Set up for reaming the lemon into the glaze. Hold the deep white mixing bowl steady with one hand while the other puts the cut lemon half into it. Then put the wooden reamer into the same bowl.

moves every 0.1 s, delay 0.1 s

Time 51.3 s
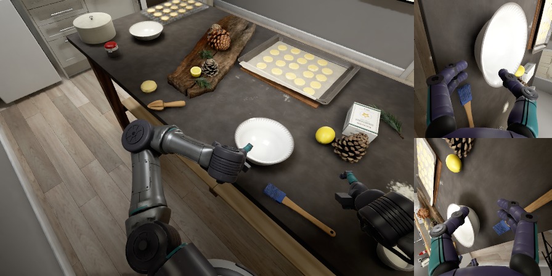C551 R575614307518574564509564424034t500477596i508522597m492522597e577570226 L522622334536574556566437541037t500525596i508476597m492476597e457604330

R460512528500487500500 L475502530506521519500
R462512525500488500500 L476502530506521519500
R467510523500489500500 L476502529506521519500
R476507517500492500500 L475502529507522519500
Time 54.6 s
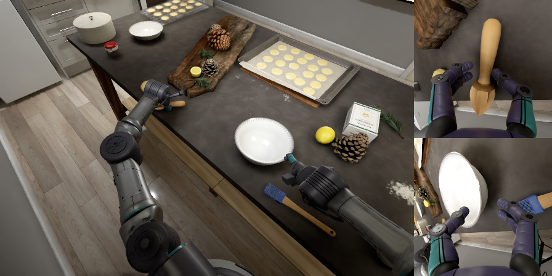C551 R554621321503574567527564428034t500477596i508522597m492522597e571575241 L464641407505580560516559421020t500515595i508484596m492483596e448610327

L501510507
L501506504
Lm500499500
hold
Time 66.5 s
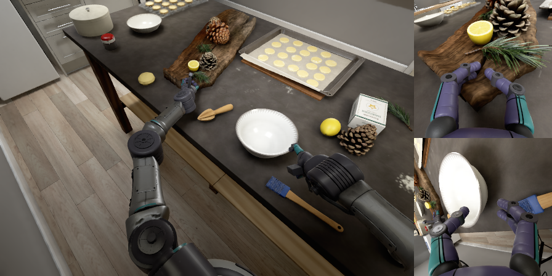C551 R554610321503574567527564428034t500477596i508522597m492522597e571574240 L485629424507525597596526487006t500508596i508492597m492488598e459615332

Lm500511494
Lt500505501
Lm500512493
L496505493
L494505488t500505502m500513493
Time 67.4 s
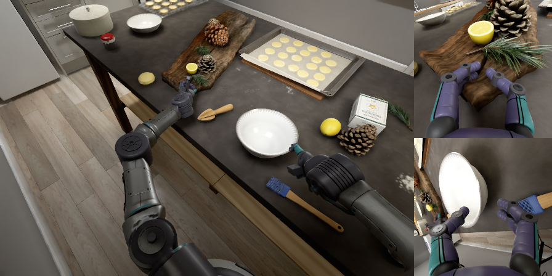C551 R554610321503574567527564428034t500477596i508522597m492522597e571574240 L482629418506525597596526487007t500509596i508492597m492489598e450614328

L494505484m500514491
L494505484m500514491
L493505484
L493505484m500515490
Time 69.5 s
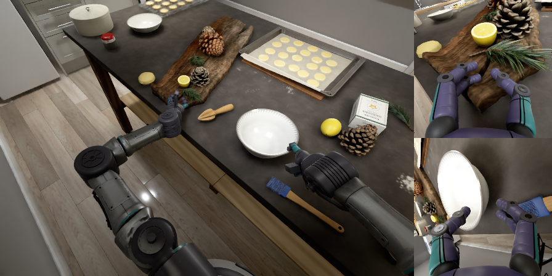C551 R554614325503574567527564428024t500483595i508518596m492518596e569577245 L475626398507527596596524486016t500519596i508486597m492497590e433612317

R498520518t500497501i500501501m500501501 L496482518490510492500t500509499i500488500m500478506
R499516514 L495484518490511491500t500509500i500488500m500477506
R500512510 L496485516491510491500t500508500i500490500m500481504
R500510507 L496487514492508493500i500493500m500488501
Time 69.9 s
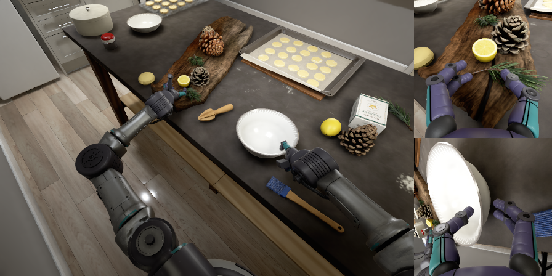C551 R553622332502574567526564428026t500482596i508519597m492519597e567582251 L473619405524538589595510470045t500530596i508472597m492475596e436611320

R500506504 L497490511494507495500m500494500
L499494507496505496500
L500497503
L500499501499501500500
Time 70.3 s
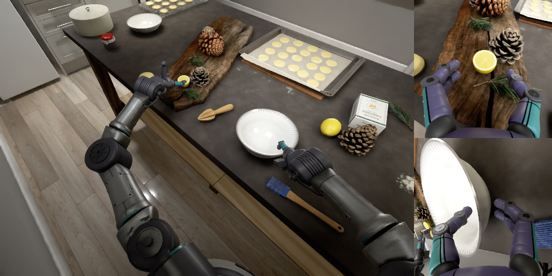C551 R553624333502574567526564428027t500481596i508519597m492519597e567584252 L473615409535543583592500461055t500534596i508467597m492467597e440610323

hold
L500500500500500500500
Rt500502500i500498500m500498500 L500501500
Rt500505500i500494500m500494500 L503506504
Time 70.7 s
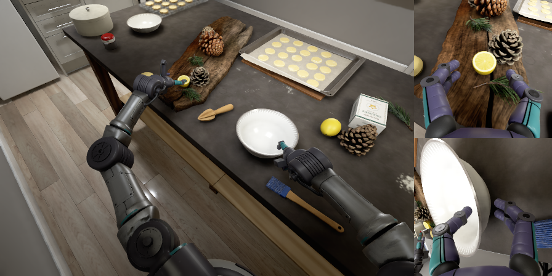C551 R553624333502574567526564428027t500481596i508519597m492519597e567584252 L473615410535543583592500461055t500534596i508467597m492467597e441610323

Rt500505500 L506512509
Rt500505500i500494500m500494500 L507517514
Rt500505500i500494500m500494500 L508519516
R500500500t500505500i500494500m500494500 L508517515
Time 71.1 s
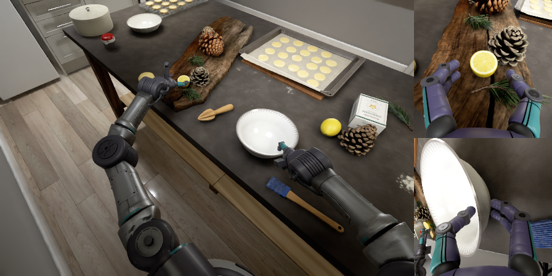C551 R553624333502574567526564428015t500487596i508513597m492513597e567584252 L475621414535544583592500461055t500534596i508467597m492467597e446611326

Rt500505500i500494500m500494500 L507512514
Rt500506500i500494500m500494500 L505508512
Rt500500499i500494500m500494500 L504506509
Rt500503499i500498499m500498499 L502504505
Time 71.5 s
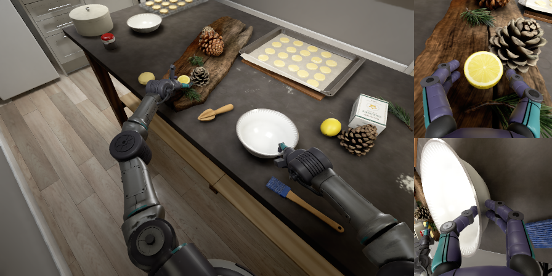C551 R553624333502574567526564428005t500490597i508506597m492506597e567584252 L478626420535544583592500461055t500534596i508467597m492467597e454612330

Rt500508496i500496497m500495497
Rt500516492i500491494m500491494
Rt500520488i500488493m500487493
Rt500519489
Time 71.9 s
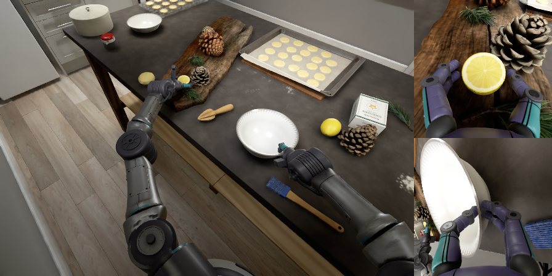C551 R553624333502575567526564428000t500492596i508503595m492504596e567584252 L478627421535544583592500461055t500534596i508467597m492467597e455612330

hold
L500499499
R501499499
hold
hold
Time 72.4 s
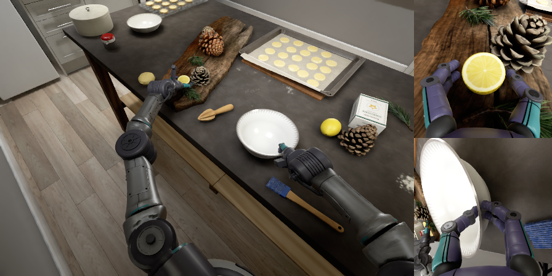C551 R553624333502575567526564428000t500492596i508503595m492504596e567584252 L478627420535544583592500461055t500534596i508467597m492467597e455612330

hold
Lt500496500i500503500m500504500
Lt500494500i500507500m500505500
Li500510500m500505500
Li500505500m500505500
Lt500499500i500505500m500505500
Lt500499500m500505500
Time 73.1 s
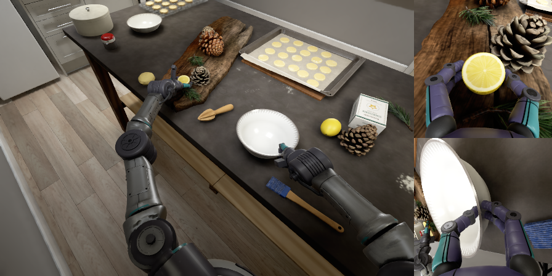C551 R553624333502575567526564428000t500492596i508503595m492504596e567584252 L478627420535544583592500461043t500529596i508474597m492473597e455612330

Lt500497500
Lt500495500
hold
Lt500497500i500503500m500502500
Lt500496499i500505499m500504499
hold
Lt500496499m500503500
Lm500503500
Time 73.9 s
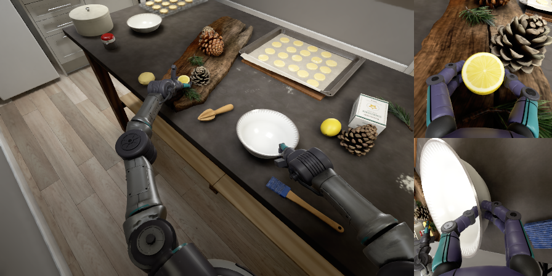C551 R553624333502575567526564428000t500492596i508503595m492504596e567584252 L478627420535544583592500461036t500526596i508476597m492479597e455612330

Lt500496500i500505500
hold
Lt500495500m500503500
hold
Li500505499
hold
L499493499
L499481497m500503499
L500470494
L502462490499501501500
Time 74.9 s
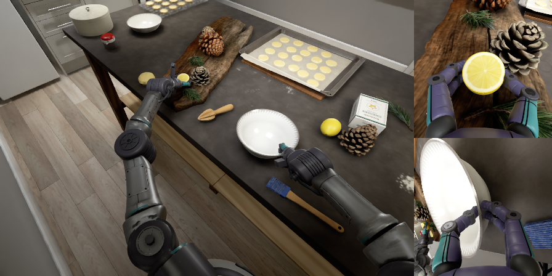C551 R553624333502575567526564428000t500492596i508503595m492505596e567584252 L478622420535544583592500461036t500526596i508477597m492479597e453610329

L511464483497503502500m500503500
L524474473496505503500
L533486466494507504500e489501495
L538495462493508505500
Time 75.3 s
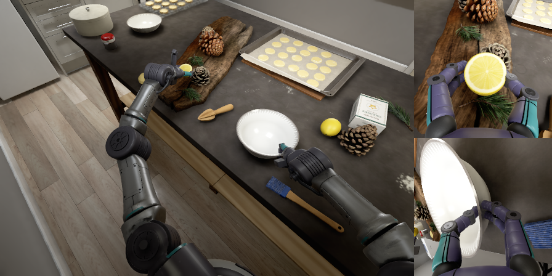C551 R553624333502575567526564428000t500492596i508503595m492505596e567584252 L485609411538549579590502456036t500526596i508477597m492479597e450607328

L541499462493508506500
L541499462492508506500
L541499461492509506500
L541500461492509505500
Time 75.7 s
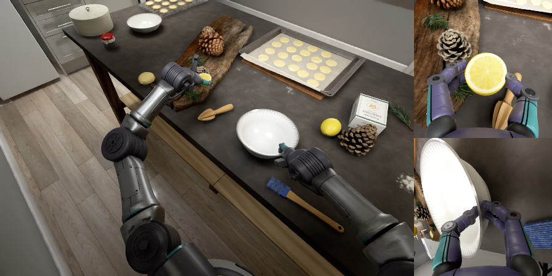C551 R553624333502575567526564428000t500492596i508503595m492505596e567584252 L502608394541560568584504446036t500526596i508477597m492479597e451606328

L541500462493508505500
L541500462493508506500
L541500462492509506500
L541500462492509505500e528493507
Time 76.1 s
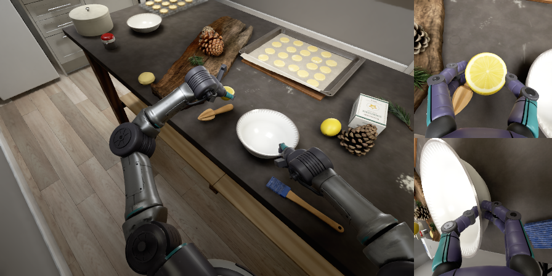C551 R553624333502575567526564428000t500492596i508503595m492505596e567584252 L519609378544570556576504435036t500526596i508477597m492479597e458603330

L541499462493508505500e531494506
L541500462492508506500
L541502463492508506500
L540507465493508505500
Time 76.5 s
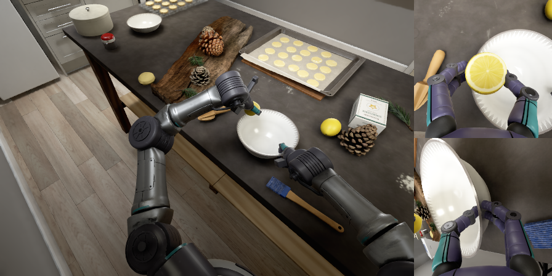C551 R553624333502575567526564428000t500492596i508503595m492505596e567584252 L537609361543580542567502426036t500526596i508477597m492479597e472599332

L533518473495507504500
L522531486497504502500
L512537497498502501500
L506536501
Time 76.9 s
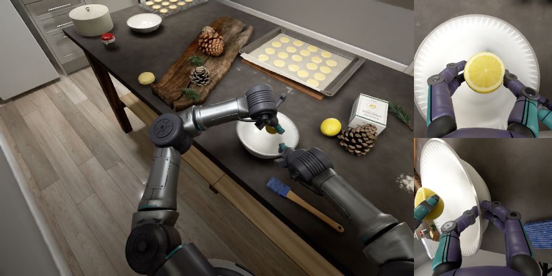C551 R553624333502575567526564428000t500492596i508503595m492505596e567584252 L549619352542584533561501421036t500526596i508477597m492479597e479602332

L503529501
L501521501
L500513500
L500505500
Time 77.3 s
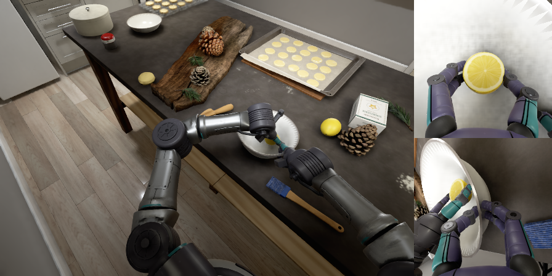C551 R553624333502575567526564428000t500492596i508503595m492505596e567584252 L550631352542585532561500421036t500526596i508477597m492479597e478606333

hold
Rt500518490i500488493
hold
Li500504500m500502500
Lt500501500i500499500m500497500
Lt500505500i500494500m500491500
Lt500506500i500492500m500490500
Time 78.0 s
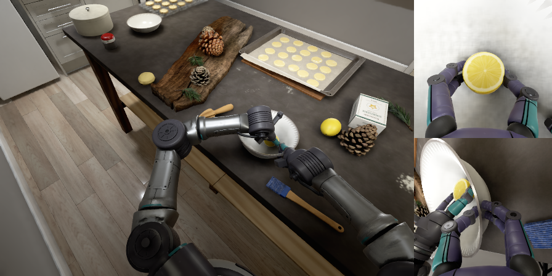C551 R553624333502575567526564428000t500492596i508503595m492505596e567584252 L551631352542585532561500421038t500527596i508476597m492478597e478606333

Lt500505500i500493500
Li500496500
Lt500501500
hold
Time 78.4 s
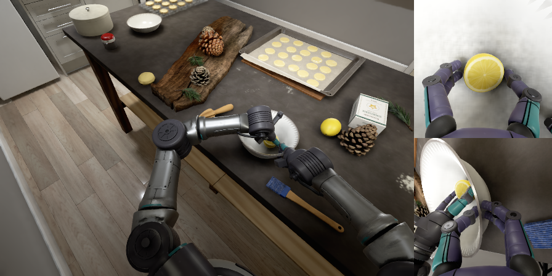C551 R553624333502575567526564428000t500492596i508503595m492505596e567584252 L551631352542585532561500421051t500532596i508469597m492469597e478606333

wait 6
L499495499
L498486498
L497475497e501493499
L495466496
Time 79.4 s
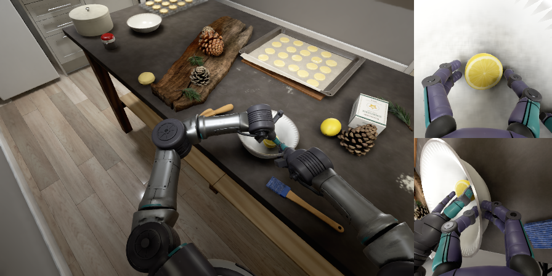C551 R553624333502575567526564428000t500492596i508503595m492505596e567584252 L550627352542585532561500421051t500532596i508469597m492469597e478604333

L493462494
L491460493
L492466493
L494476495
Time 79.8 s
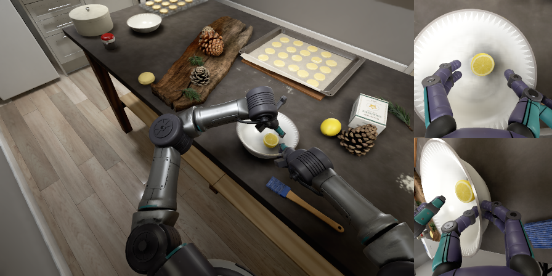C551 R553624333502575567526564428000t500492596i508503595m492505596e567584252 L547611350542585532561500421051t500532596i508469597m492469597e478597331

L496486497
L498494498
hold
L500499500
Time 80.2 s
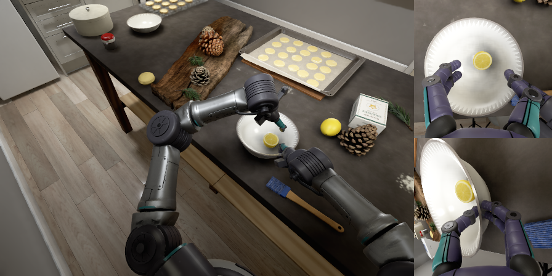C551 R553624333502575567526564428000t500492596i508503595m492505596e567584252 L545606348542585532561500421051t500532596i508469597m492469597e478596331

hold
hold
Rt500509496i500493497m500494498 L493499507502500502500t500496500i500503500m500503500
Rt500499500i500499500m500499500 L484499515503501505500t500495500i500504500m500505500
Ri500501500m500501500 L475499523504502509500i500504500
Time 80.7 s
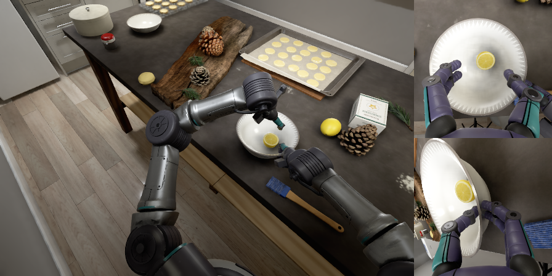C551 R553624333502575567526564428002t500491596i508503596m492505597e567584252 L542606352539585534560504420047t500529596i508471597m492471597e477595331

L468499529505502512500t500497500i500505500m500505500
Rt500500499i500501500m500501500 L465501533506502513500t500499500i500501500m500501500
R500498499t500499500i500501500m500501500 L464505533506503513500t500495499i500504499m500504499
R499489492t500495500i500506500m500506500 L465510533506503513500t500499500i500501500m500501500
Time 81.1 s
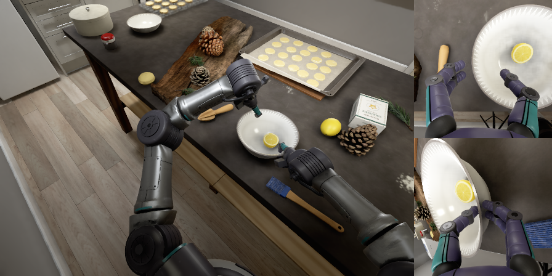C551 R553623333502574567526564428005t500490596i508505596m492507597e567583252 L528607365525588540555521419040t500526596i508474597m492475597e471595331

R499479484t500491500i500510501m500510500 L466514532506503512500t500497500i500503500m500503500e488510502
R500469477t500488499i500513501m500512500 L469516528505502511500t500501500i500501500m500500501
R502464472500501500500t500490500i500513501m500512500 L474516524504502509500
R515468468500505500500t500495500m500508500 L481513518504501507500t500501500m500499500
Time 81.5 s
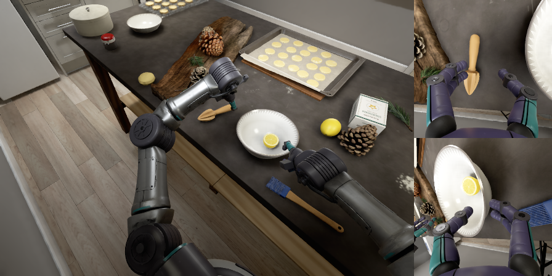C551 R553612324503574567526564428027t500479596i508517597m492518597e569575243 L515614378512588546547535419037t500525596i508476597m492476597e467599331

R529476466500510500500 L487508512503501505500
R540484467500513500500 L493504506
R544488469500514500500
R545489469500515500500i500501500
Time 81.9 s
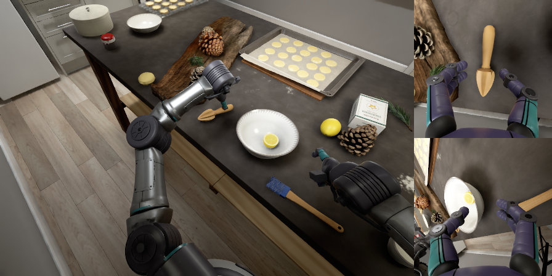C551 R569604310514574566513564425034t500477596i508522597m492522597e576570228 L511616381509587548545539420038t500525596i508476597m492476597e465600331

R546489469500515500500
R546490469500515500500
R545490469499515500500
R543490471499514500500
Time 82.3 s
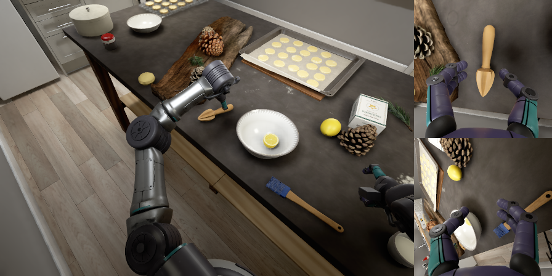C551 R588600297528574561496564423034t500477596i508522597m492522597e580570215 L511616381509587548545539420038t500525596i508476597m492476597e465600331

R539491474500512500500
R530493480500510499500
R519495486500507499500
R509497493
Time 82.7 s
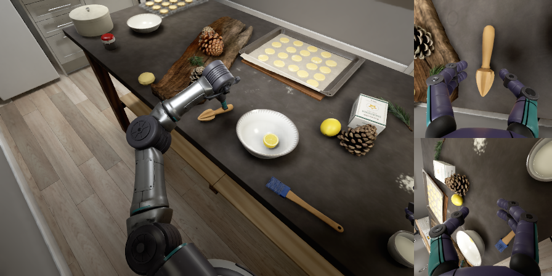C551 R601597288537574556485564425034t500477596i508522597m492522597e582571209 L511616381509587548545539420038t500525596i508476597m492476597e465600331

R503499498500501500500
hold
hold
hold
hold
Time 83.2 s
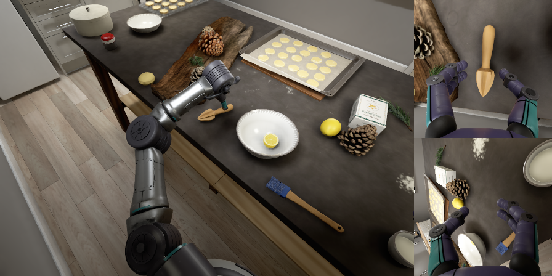C551 R602596287538574555484564425034t500477596i508522597m492522597e583571208 L511616381509587548545539420038t500525596i508476597m492476597e465600331

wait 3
L501510503500499500500t500497500i500502500m500503500
L502522507t500495500i500503500
L502528509500498500500t500499500i500501500m500501500
L501529510500498500500t500498500i500501500m500502500
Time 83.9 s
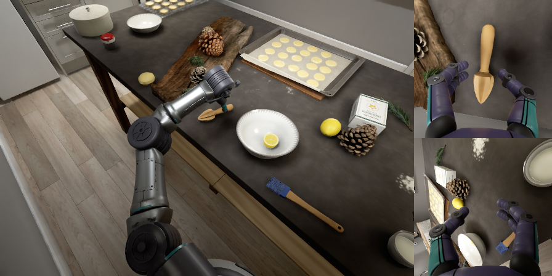C551 R602596287538574555484564425034t500477596i508522597m492522597e583571208 L512624384508587548546539421033t500522596i508478597m492478597e465603332

L501524509t500501500m500501500
L501518508t500499500
L501514507
L501511505
